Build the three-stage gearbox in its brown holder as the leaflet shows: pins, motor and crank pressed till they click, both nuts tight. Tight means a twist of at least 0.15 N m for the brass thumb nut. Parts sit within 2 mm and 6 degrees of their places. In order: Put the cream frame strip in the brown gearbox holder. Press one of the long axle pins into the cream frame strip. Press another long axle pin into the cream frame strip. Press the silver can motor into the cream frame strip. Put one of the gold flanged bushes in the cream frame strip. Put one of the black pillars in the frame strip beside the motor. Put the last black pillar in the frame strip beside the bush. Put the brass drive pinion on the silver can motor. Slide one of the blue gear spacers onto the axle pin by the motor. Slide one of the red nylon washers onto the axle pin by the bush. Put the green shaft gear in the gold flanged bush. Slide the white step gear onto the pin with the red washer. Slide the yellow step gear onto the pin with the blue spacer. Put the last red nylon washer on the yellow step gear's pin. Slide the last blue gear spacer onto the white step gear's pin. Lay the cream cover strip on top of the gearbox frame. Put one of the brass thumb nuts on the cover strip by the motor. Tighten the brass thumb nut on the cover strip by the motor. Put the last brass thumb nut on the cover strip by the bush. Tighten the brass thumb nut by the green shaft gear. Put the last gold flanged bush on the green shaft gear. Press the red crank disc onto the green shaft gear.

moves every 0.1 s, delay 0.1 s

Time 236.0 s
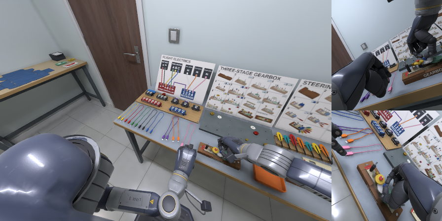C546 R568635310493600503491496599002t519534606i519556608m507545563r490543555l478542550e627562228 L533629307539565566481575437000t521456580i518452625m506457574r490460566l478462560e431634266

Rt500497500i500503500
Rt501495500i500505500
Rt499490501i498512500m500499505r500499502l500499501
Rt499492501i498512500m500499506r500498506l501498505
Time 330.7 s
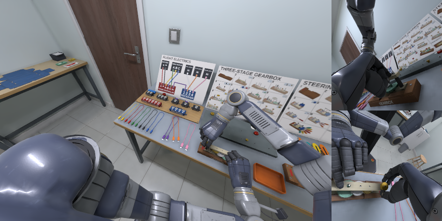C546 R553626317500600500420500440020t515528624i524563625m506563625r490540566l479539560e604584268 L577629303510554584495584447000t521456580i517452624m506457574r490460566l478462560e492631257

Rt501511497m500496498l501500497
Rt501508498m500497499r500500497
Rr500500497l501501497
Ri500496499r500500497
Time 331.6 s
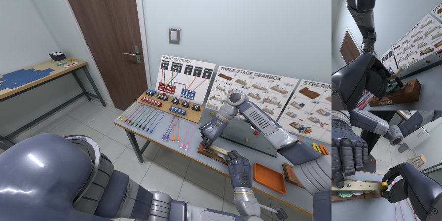C546 R553626317500600500419500442018t515530624i524563625m506563625r490540558l479540553e605585267 L577629303510554584495584447000t521456580i517452624m506457574r490460566l478462560e492631256

R499500500500526500500t501509498i499495499m500496499
R499500500500534500500t502510498r500501499
R499500500500543500500r499501499l500501499
R499500500500549499500i499495498e519515461
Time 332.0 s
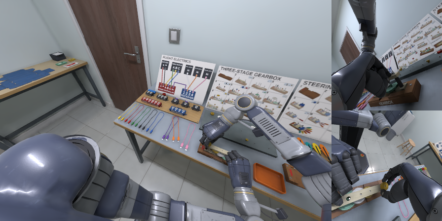C546 R553626317500600500402500482018t514530624i524563626m506562625r490541557l478541552e611591256 L577629303510554584495584447000t521456580i517452624m506457574r490460566l478462560e492631257

R499500500500551500500
R499500500500551500500t502511497m500496498r500501499
R499500500500550500500e510505472
R499500500500549500500e502511481
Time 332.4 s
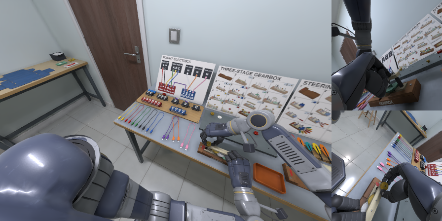C546 R553626317501600500416501554017t515530624i524563625m506562625r490542556l478542551e617595242 L577629303510554584495584447000t521456580i517452624m506457574r490460566l478462560e492631257

R499500500500549500500r500501500e493520491
R499500501500550500500
R499500501500550500500
R499499500500550499500
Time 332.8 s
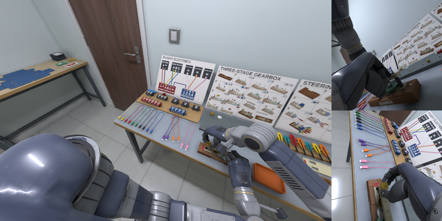C546 R553626317500600499474501597018t515530624i524562625m506562624r490543556l478542551e613602243 L577629303510554584495584447000t521456580i517452624m506457574r490460566l478462560e492631257

R499499500500546499500e484499534
R500500501500540499500
R500499501500531499500e483498528
R499499501500523499500
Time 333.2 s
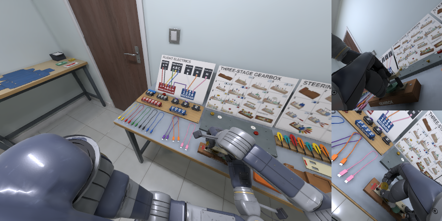C546 R553626317499600500537500593018t514530624i524562625m506562624r490543556l478542551e606602255 L577629303510554584495584447000t521456580i517452624m506457574r490460566l478462560e492631257

R499499501499513499500
hold
hold
R500499500499493499500t503510498i499496499m500496499
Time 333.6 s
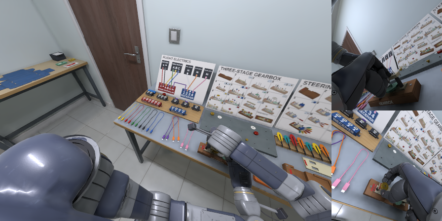C546 R553626317499600500551500586018t514530624i524562625m506562624r490543556l478542551e603603258 L577629303510554584495584447000t521456580i517452624m506457574r490460566l478462560e492631257

R500500500499484499500t501504500i500499500m500499500
R500500501500474500500t500499500i500501500m500501500e518495479
R500500501500466500500t499498500i500502500m500503500
R500500500499458500500t499497499i500504500m500504500
